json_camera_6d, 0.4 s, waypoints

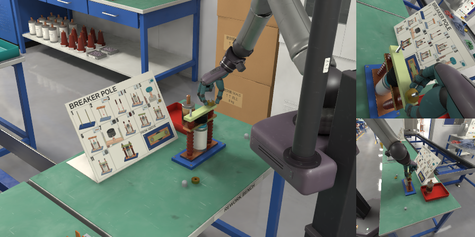R 124 -67 1680, 0 88 48, -100 4 -9, 29, tips 15 22 125, 24 66 125, 6 65 126, -10 40 66, -21 39 59. Camera 1756, 1 -88 -48
{"arm": {"position": [0.124, -0.067, 1.680], "rotation": [0.097, 0.479, -0.872, -0.995, 0.044, -0.086], "gripper": 0.029, "thumb": [0.015, 0.022, 0.125], "index": [0.024, 0.066, 0.125], "middle": [0.006, 0.065, 0.126], "ring": [-0.010, 0.040, 0.066], "little": [-0.021, 0.039, 0.059]}}

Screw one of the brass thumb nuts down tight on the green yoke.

{"arm": {"position": [0.124, -0.066, 1.680], "rotation": [0.094, 0.478, -0.873, -0.996, 0.042, -0.084], "gripper": 0.006, "thumb": [0.018, 0.049, 0.116], "index": [0.022, 0.056, 0.122], "middle": [0.006, 0.054, 0.121], "ring": [-0.010, 0.040, 0.063], "little": [-0.021, 0.039, 0.056]}}
